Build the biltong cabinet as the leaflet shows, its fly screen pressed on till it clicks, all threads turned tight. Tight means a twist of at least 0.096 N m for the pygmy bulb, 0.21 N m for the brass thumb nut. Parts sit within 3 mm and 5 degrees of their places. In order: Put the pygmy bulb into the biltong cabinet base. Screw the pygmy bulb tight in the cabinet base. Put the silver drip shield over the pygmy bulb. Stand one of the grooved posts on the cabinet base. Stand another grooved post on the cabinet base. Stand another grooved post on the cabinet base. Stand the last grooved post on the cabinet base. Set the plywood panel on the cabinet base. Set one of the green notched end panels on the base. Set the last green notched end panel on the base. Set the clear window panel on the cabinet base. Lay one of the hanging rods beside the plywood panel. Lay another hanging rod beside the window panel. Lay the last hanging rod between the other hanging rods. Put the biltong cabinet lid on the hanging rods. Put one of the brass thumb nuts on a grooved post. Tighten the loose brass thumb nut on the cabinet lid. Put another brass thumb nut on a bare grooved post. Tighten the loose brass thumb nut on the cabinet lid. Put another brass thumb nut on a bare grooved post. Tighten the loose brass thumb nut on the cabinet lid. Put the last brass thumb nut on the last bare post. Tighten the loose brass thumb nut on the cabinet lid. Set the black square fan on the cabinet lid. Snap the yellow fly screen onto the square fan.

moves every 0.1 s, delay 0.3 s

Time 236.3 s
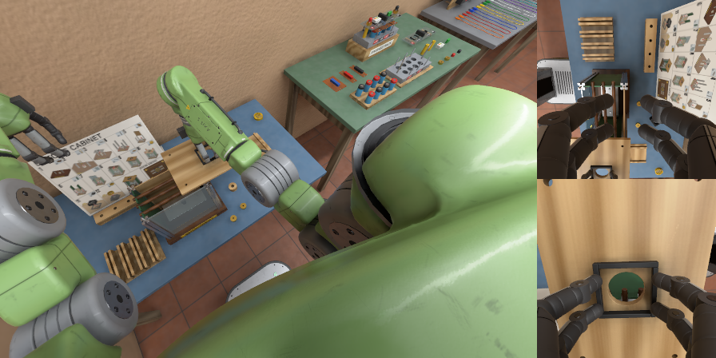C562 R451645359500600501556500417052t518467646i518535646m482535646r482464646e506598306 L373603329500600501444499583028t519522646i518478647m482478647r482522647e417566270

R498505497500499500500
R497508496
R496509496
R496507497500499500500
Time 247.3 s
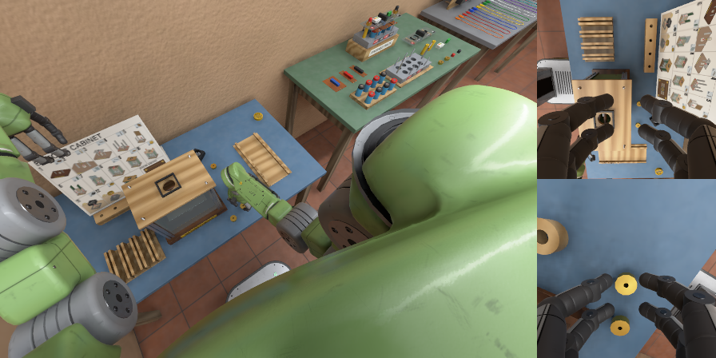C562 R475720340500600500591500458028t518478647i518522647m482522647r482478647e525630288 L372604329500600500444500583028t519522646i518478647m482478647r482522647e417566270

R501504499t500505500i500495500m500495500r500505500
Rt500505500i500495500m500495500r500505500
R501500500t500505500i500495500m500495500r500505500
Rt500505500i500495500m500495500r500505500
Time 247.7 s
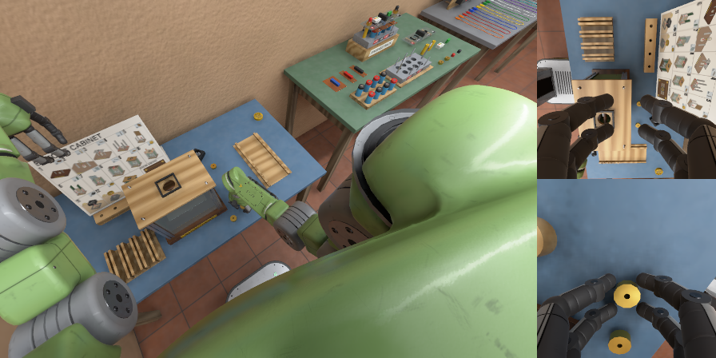C562 R475726340500600500591500458019t518483647i518518647m482518647r482482647e524631289 L373604329500600500444500583028t519522646i518478647m482478647r482522647e417566270

Rt500502499i500497499m500497499r500503499
Rt500505498i500492497m500492497r500507497
Rt500506497i500491496m500491496r500509496
hold
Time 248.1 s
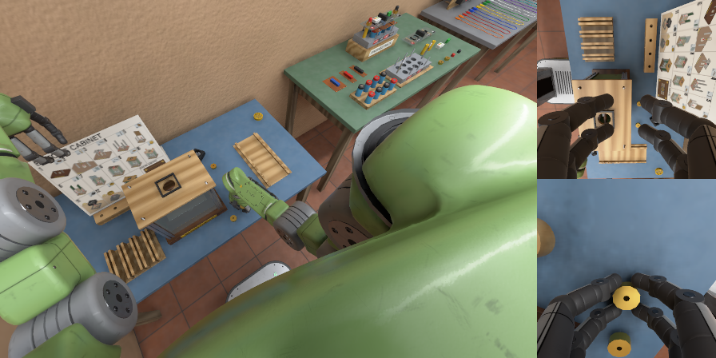C562 R475727340500600500591500458008t518489647i518513647m482512647r482487647e524631289 L372604329500600500444500583028t519522646i518478647m482478647r482522647e417566270

hold
R501491499 L506505497t500496500i500504500m500504500r500496500
R501482499i500492497r500508497 L511512495t500491497i500514495m500514495r500486495
R502478498500496500500t500505498 L519522493t500499500i500502500m500502500r500498500
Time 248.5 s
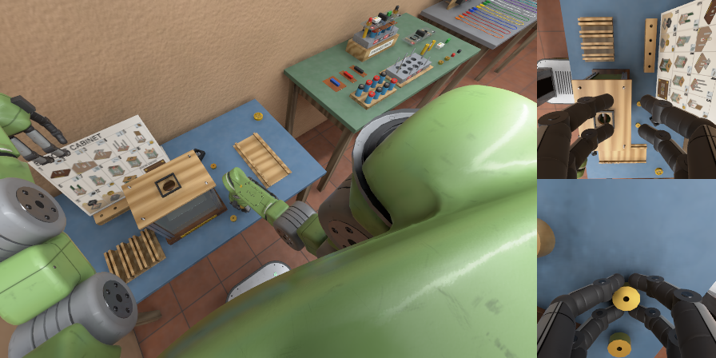C562 R475727340500600500591500458004t519491646i518510646m482509645r482489646e524631289 L373604329500600500444500583028t519522646i518478647m482478647r482522647e417566270

R503475497500491500500i500491497m500493497r500509497 L527530491t500495499i500508498m500508498r500491498
R505466496500481500500t500506497i500490496m500491496r500510496 L533539489500499500500t500485494i500521490m500521490r500479490
R507457495500471500500i500489495e505494495 L536543488t500499500i500502500m500502500r500498500e524538482
R507448492500464499500t499506498i500490496m500492497e505495496 L537546487t500507503i500490504m500490504r500510504e525534480
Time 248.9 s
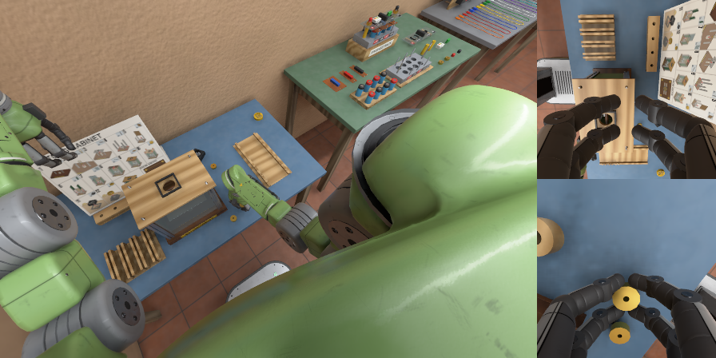C562 R475721340500600500591500460003t519491645i518510646m482509645r482490645e526630287 L377609327500600500444499583014t519516645i518486644m482486644r482513644e421572268

R505443490500460499500r500508496e504496495 L537546487t500509504e524531480
R500440488499459500500i500491496m500491496r500509496 L537546487499499499500r500508502
R495441487499459500500t499506497i500490496r500510496 L536545488
R489442489500458499500 L533542489i500499500
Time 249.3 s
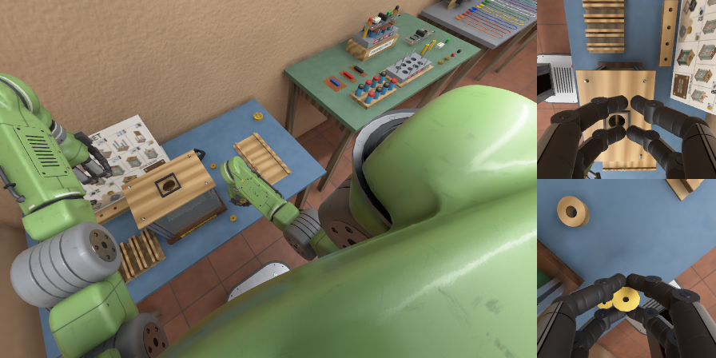C562 R477704338500600501600500496000t519493645i518507645m482506644r482492645e530627283 L391627323499600501443499582008t519514645i518490644m482489644r482510644e431587260

R484444491500458499500 L530538490
R478447495499460499500 L525531491500499500500
R473453499499463499500 L520524493
R471465502499471500500 L513516495
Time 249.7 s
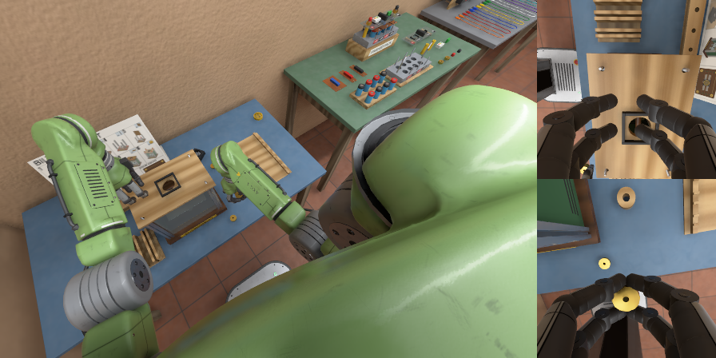C562 R475678333500600501584500554000t519493645i518507645m482506645r482493645e532620280 L406645319500600500442500582020t519518647i518482647m482482647r482518647e440601252

R473476504499480500500 L508510497
R480486503500489500500 L504504498
R488492502
R496496500
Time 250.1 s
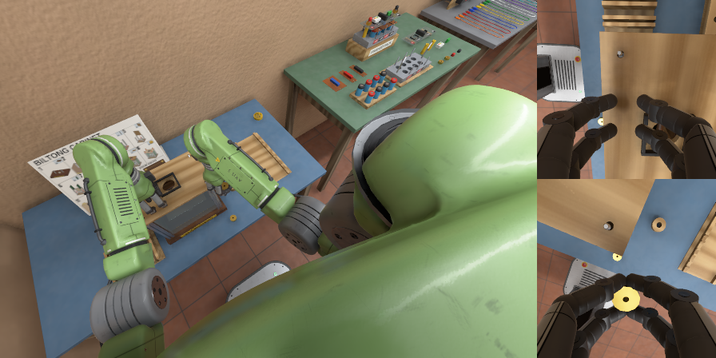C562 R465659333500600500546500589000t519493645i518507645m482506645r482493645e524610285 L414656316499600500442500581020t519518647i518482647m482482647r482518647e445609247

R500498499
hold
hold
hold
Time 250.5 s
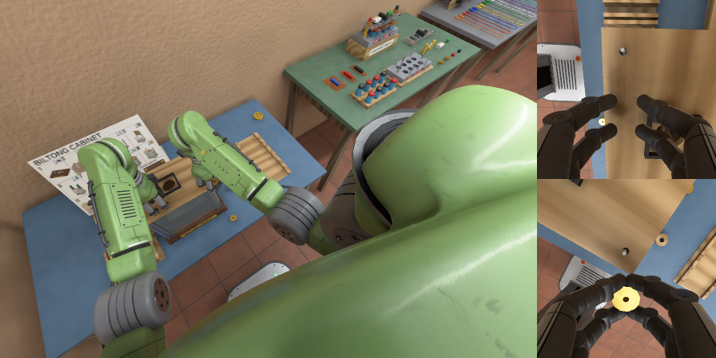C562 R459655334500600500537500593000t519493645i518507645m482506645r482493645e520607288 L415658316500600500442500581020t519518647i518482647m482482647r482518647e446609246

hold
L500500499
L499500499
hold
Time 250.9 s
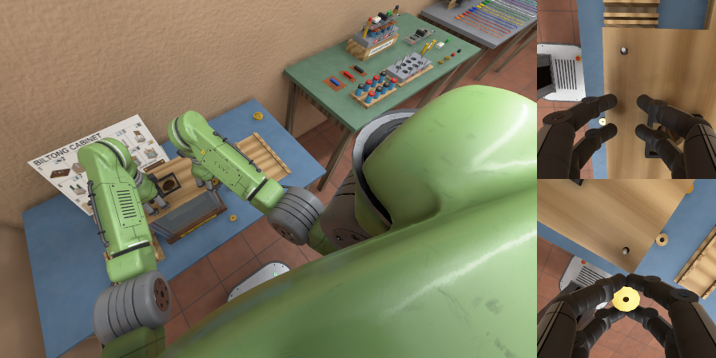C562 R459655334500600500537500593000t519493645i518507645m482506645r482493645e520607288 L415657316500600500442500581020t519518647i518482647m482482647r482518647e445609246

hold
hold
R494500502 L501500499
R487501505 L501501499
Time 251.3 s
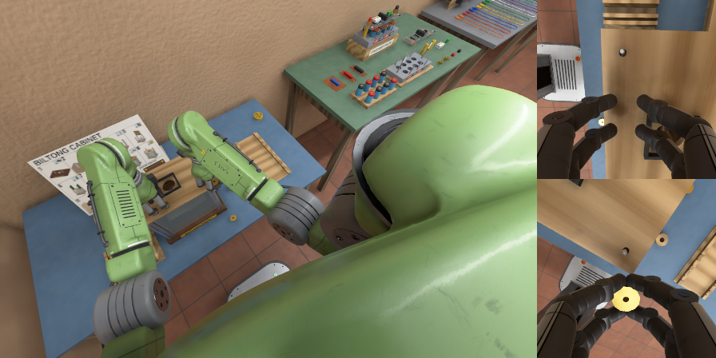C562 R459655334500600500537500593000t519493645i518507645m482506645r482493645e520607288 L415658316500600500442500581020t519518647i518482647m482482647r482518647e445609246

R481501507 L501503499
R480502507 L501505499
R484502506 L501506499
R490503503 L501505499
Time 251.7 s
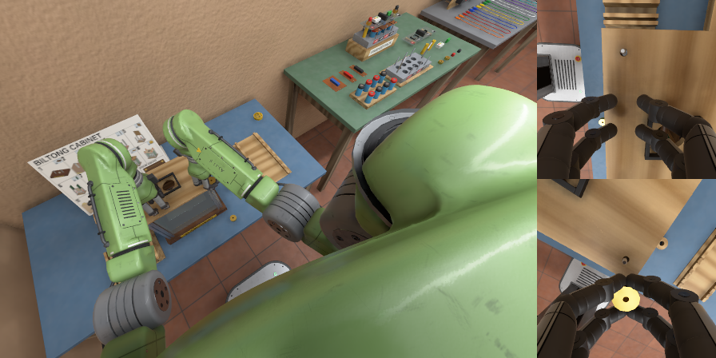C562 R455656335500600500537500593000t519493645i518507645m482506645r482493645e517607290 L415658316500600500442500581020t519518647i518482647m482482647r482518647e445610246

R496504500 L502504499
R500505499 L502504498
R501506500 L502504498
R501506500 L501503499
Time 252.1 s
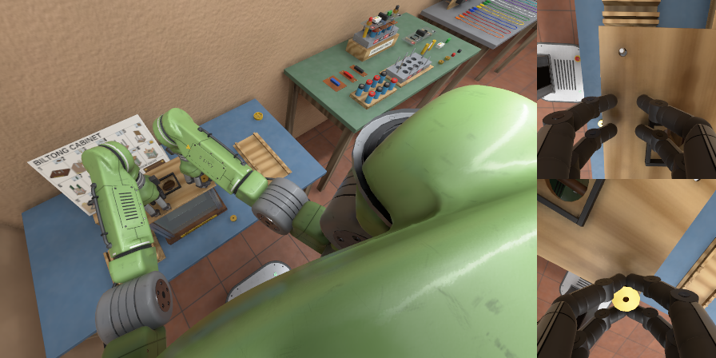C562 R449657337500600500537500593000t519493645i518507645m482506645r482493645e512606293 L415661316500600500442500581020t519518647i518482647m482482647r482518647e446611246

R501506500 L501504500
R501507499 L501506499
L501509498
L501511498
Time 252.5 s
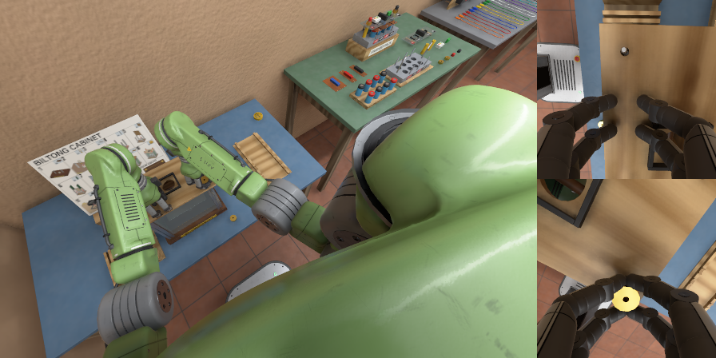C562 R449660338500600500537500593000t519493645i518507645m482506645r482493645e511608293 L415662316500600500442500581020t519518647i518482647m482482647r482518647e446612246

L501512499
R500501500
hold
L501512498i500500501m500501501
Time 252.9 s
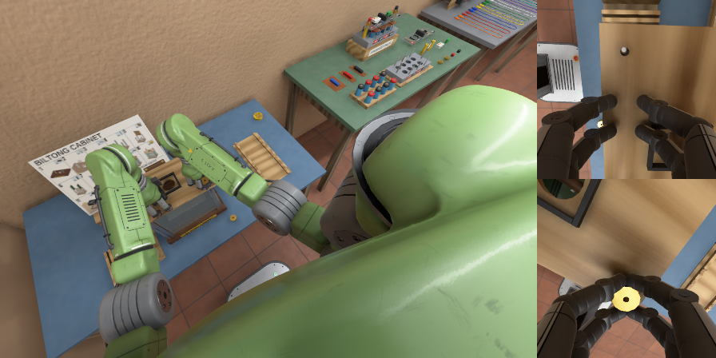C561 R448661338500600501537499593000t519493645i518507645m482506645r482493645e511609294 L415662316500600501442499581020t518518647i518482646m482482646r482518646e445612246

hold
R500499499
R500497499499503500500 Lr500501501
R500497499499520500500
R500497500500539500500
R499497500500550500500
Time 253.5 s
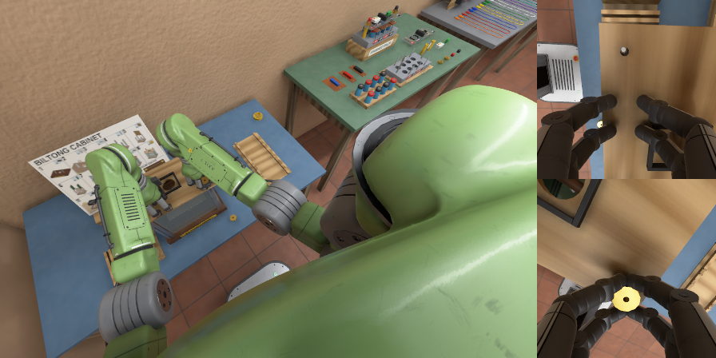C561 R448661338500600501537499593000t519493645i518507645m482506645r482493645e510609294 L415662317500600501442499581020t518518646i518482646m482481646r482518646e445612247

R499497500500552500500 Li500500502m500502502
R500497500500552500500
R500497499500551500500
R499497500500551500500 Lr500501501
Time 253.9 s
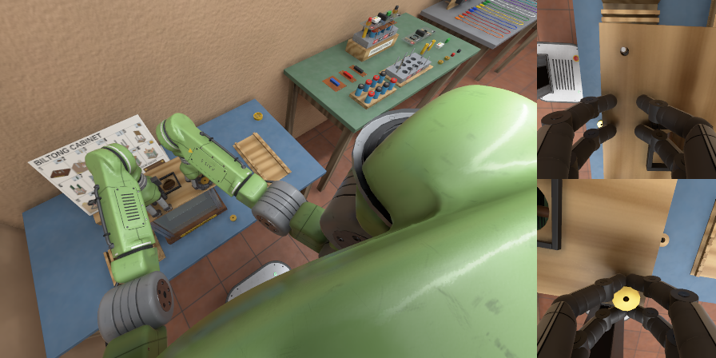C561 R448661338500600500575500566000t519493645i518507645m482507645r482493645e510611294 L415662317500600501442499581020t518518646i518482646m482481646r482517646e445612247

R499497500500551500500
R499497500500551500500t500506498i500492496m500492496r500508496
R499497500500552500500 Li500498501
R500497500500552500500
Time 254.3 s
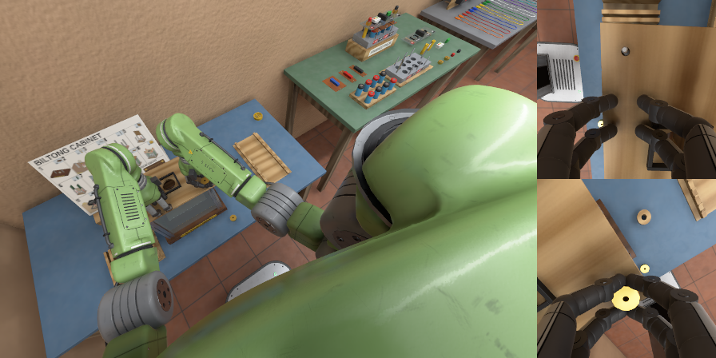C561 R448661338500600500600500497000t519493645i518506645m482506645r482493645e510614295 L415662317500600500442500581020t519518647i518483647m482482647r482518647e445612247

R500498500500551500500t499505498i500494497m500493497r500507497 Lm500500501
R500498500500551500500t499504498i500495498m500495498r500505498
R500498500500551500500t499503499i500496499m500496499r500504499
R500498500500551500500t499502499i500497499m500497499r500503499 Li500497502
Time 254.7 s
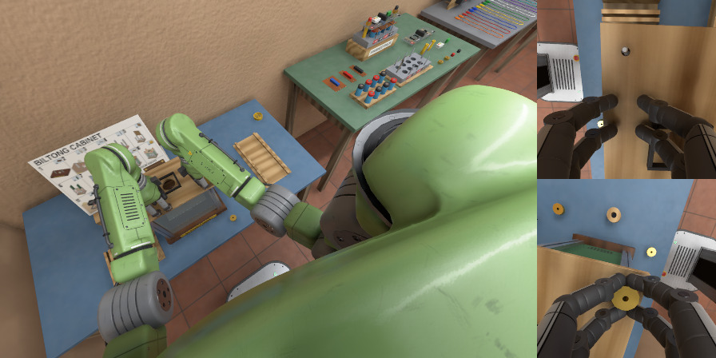C561 R448661338500600500571500429000t519493646i518506645m482506645r482493645e509618295 L415662317500600501442500581019t519518647i518483647m482482647r482518647e445612247

R500498500500547500500i500498499m500498499r500502499
R500498500500530500500t499501499i500499499m500499499r500502499
Rt500502500m500499500r500501500
R500498500500502500500t500501500i500500499m500499500
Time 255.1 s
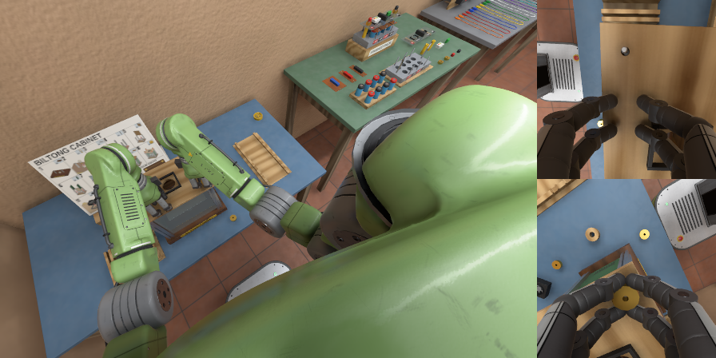C561 R448661338500600500503500400000t519492646i518507646m482507645r482492646e508621296 L415662317500600501442499581019t519518647i518483646m482482647r482518647e445612247

Ri500501500m500500501r500500499
Rt499500500
R500499500500503500500m500501500r500500499e500496500 Lm500500501
R500499500500522500500r500501500e500496499 Li500496502
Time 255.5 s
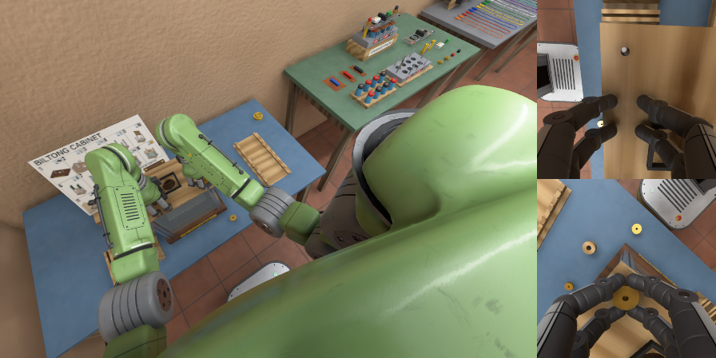C561 R448661338500600500477500403000t519492646i518508646m482507646r482492646e508622296 L415662317500600501442500581019t519518647i518483647m482482647r482518647e445612247

R501499500500543500500
R501500500500553500500r500501500e500500500 Le501507497
R500499500500556500500t500501500m500499500e500497500 Le501508497
R500500500500556500500
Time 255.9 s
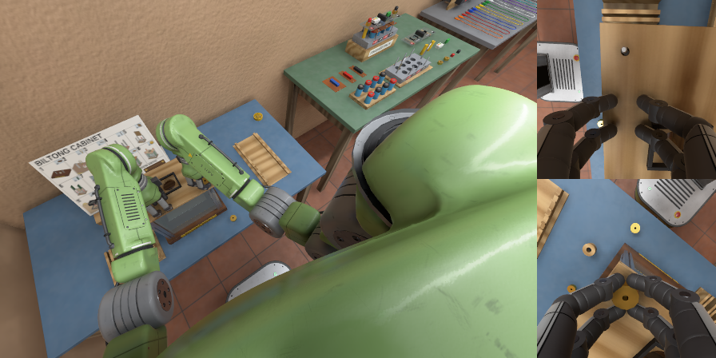C561 R448662338500600500464500407002t519491647i518508646m482508646r482491646e508622296 L415663317500600501442500581020t519518647i518483647m482482647r482518647e445613247

R500500500500555500500m500499500 Lr500502501
R500499500500555500500t500500499
R500500500500552500500m500500499
R500503500500533500500t500498500i500502500m500502500r500498500
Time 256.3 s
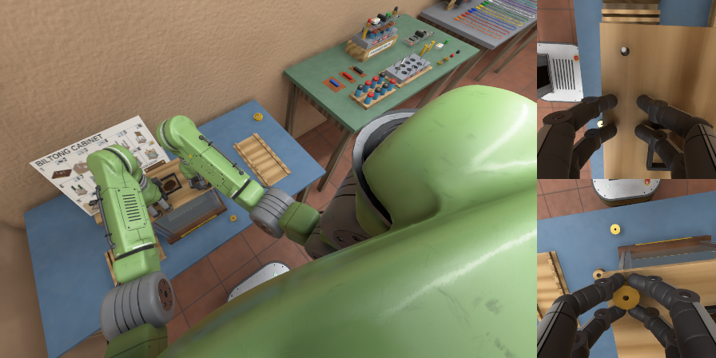C561 R448662338500600501408500460002t519491647i518509646m482509647r482491646e508623296 L415664317500600501442500581020t519518647i518482647m482482647r482518647e445614247

R500505500499512500500t499494500i500506500m500506500r500494500
R501503499t499491501i500509501m500508501r500491501 Li500496502
R501500499500496500500t500493500i500508501m500508500r500490501
R500499500500478500500r500492501 Li500495502
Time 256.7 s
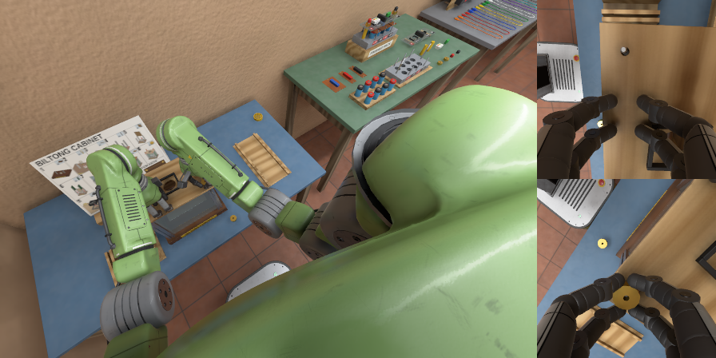C561 R448662338500600501404500527003t519491646i518509646m482509646r482492646e507626296 L415664317500600501442499581020t519518647i518482647m482482647r482518647e445614247

R499499501500459500500m500503500r500497500
R499500501500449500500
R500500501500446500500r500501500
R500500500500446500500m500499500
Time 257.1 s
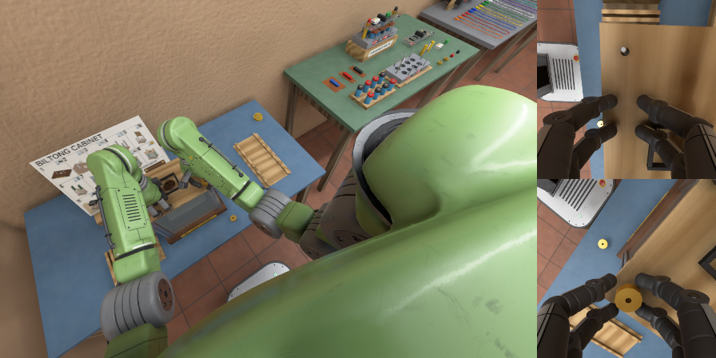C561 R448663338500600500401500516019t519482647i518518647m482517647r482482647e507626296 L415664317500600501442499581020t519518647i518482647m482482647r482518647e445614247

R500500500500447500500
R500501501500447500500
R500501501500447499500
R499500501500446500500 Li500494502r500502500
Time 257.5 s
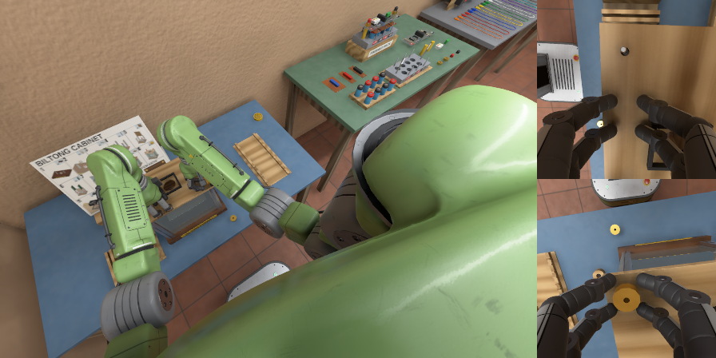C561 R448662338500600500418500443020t519482646i518518647m482519647r482481647e508623296 L415664317500600501441499581020t519518647i518482646m482482647r482518647e445614247

R500500500500447500500
R500500500500447500500
R500500500500446500500 Li500494502m500499501
R500500501500446500500
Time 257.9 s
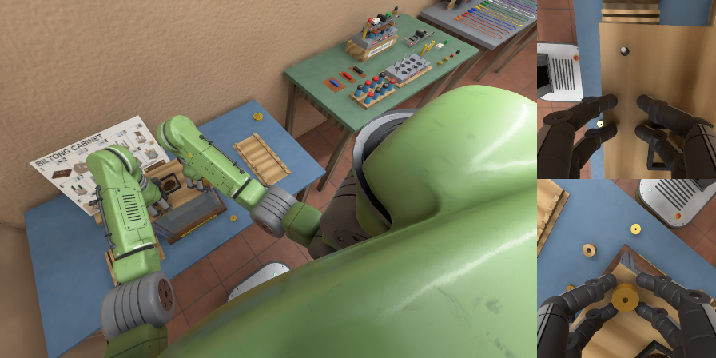C561 R448662338500600500482500402020t519482646i518518647m482518647r482482647e509620296 L415664317500600501441499581020t519518647i518482646m482482646r482518647e445614247

R500501501500447500500
R500501500500447500500 Li500494502r500502501
R499500500500447500500
R499500500500446500500
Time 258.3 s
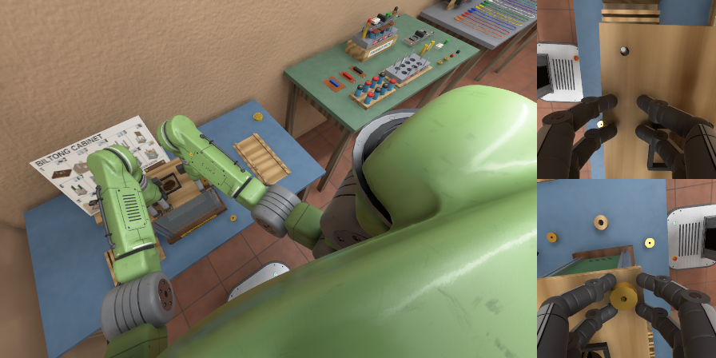C561 R448662338500600500557500418020t519482646i518518647m482518647r482482647e509617295 L415664317500600501442499581020t519518647i518482646m482482646r482518646e445614247

R500500500500446500500
R500500501500447500500 Lm500499502
R500500501500447500500 Li500494503
R500501501500447500500 Lt499501500
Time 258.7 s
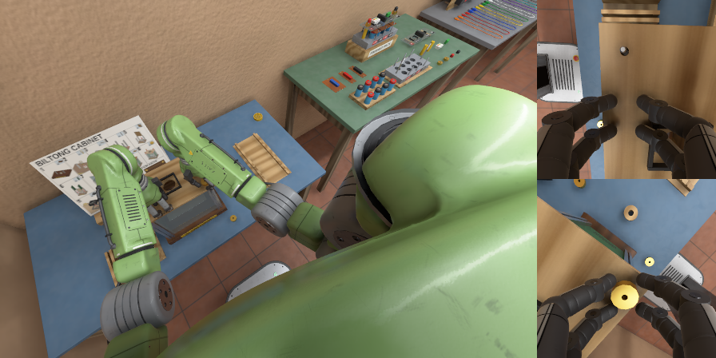C561 R448662338500600500598500482020t519482646i518518647m482518647r482482647e510613295 L415664317500600501442499581020t519518646i518482646m482482646r482518646e445614247

R500500500500447500500
R499500500500447500500 Li500493503r500501501
R499500500500450500500t500502500i500497500m500497500r500503500
R500501500500468500500t500504500i500495500m500495500r500505500
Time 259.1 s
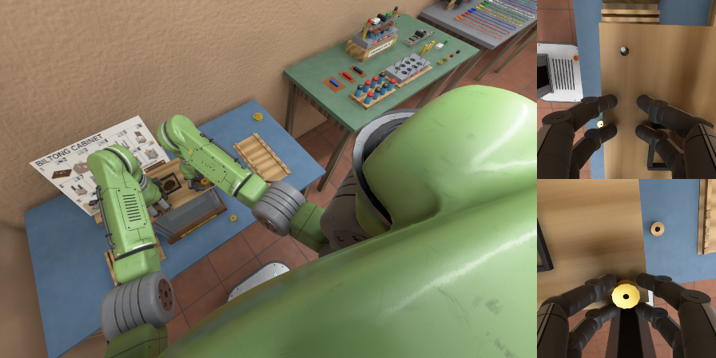C561 R448663338500600500582500557020t519482646i518518647m482518647r482482647e510610294 L415664317500600501442499581020t518518646i518482646m482482646r482518646e445614247

Rt500504500i500495500m500495500r500505500
R500502501t500504500i500499500m500495500r500506500 Lt501500500
R499504501t500504500m500496500
R499504500t500501499i500495498m500497498r500503498
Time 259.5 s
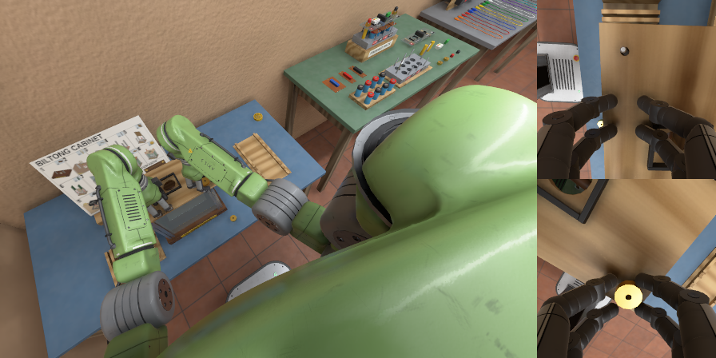C561 R448662338500600500530500595017t519484646i518517647m482515647r482484647e511607294 L415664317500600501442499581020t518519646i518482646m482482646r482518646e445614247

R500503500t500504498i500489496m500492496r500507496
R500503500t500506497i500486495m500490495r500510495 Li500492503
Rt500507497i500486495m500490496r500510496
Rt500508497i500485494m500489495r500511496
